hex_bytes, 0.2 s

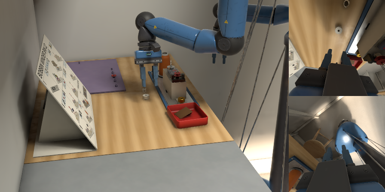R 318 608 1736, 0 100 0, 98 0 -19, 33. L 5 574 1402, 4 96 -28, 99 1 17, 33. Base. Camera 1480, -1 41 91, 100 3 0

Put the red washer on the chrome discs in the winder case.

800800800800800800A6BA0F6E17537FE8A67FFA66800800800
